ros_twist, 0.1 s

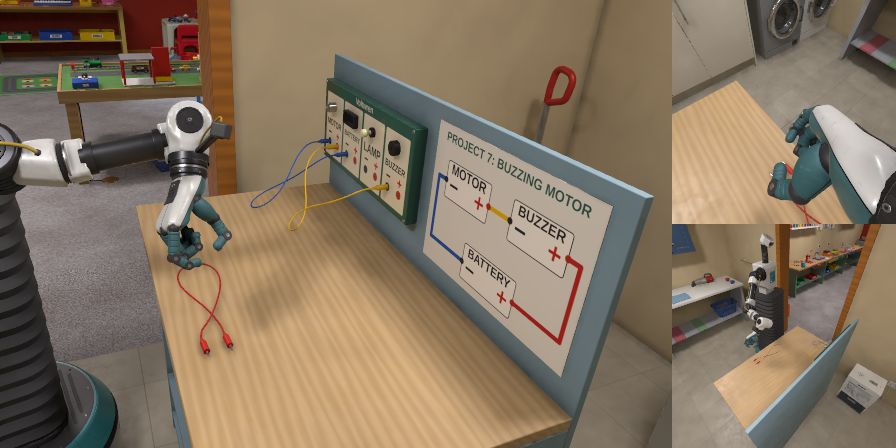R 364 -687 1006, 34 -40 -85, -92 -34 -21, 18, tips 17 24 106, 17 70 108, 7 43 74, -10 40 66, -21 39 59. Base. Camera 88 -1414 1464, 52 73 -45, 83 -56 5

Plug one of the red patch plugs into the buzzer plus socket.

twist: {linear: {x: -0.020, y: 0.054, z: -0.120}, angular: {x: -0.10, y: 0.15, z: 0.17}}
gripper: {position: 0.018}
thumb: {thumb_x: 0.000, thumb_y: 0.000, thumb_z: 0.000}
index: {index_x: 0.000, index_y: 0.000, index_z: 0.000}
middle: {middle_x: 0.000, middle_y: 0.000, middle_z: 0.000}
ring: {ring_x: 0.000, ring_y: 0.000, ring_z: 0.000}
little: {little_x: 0.000, little_y: 0.000, little_z: 0.000}
cmd_vel: {linear: {x: 0.000, y: 0.000}, angular: {z: 0.00}}
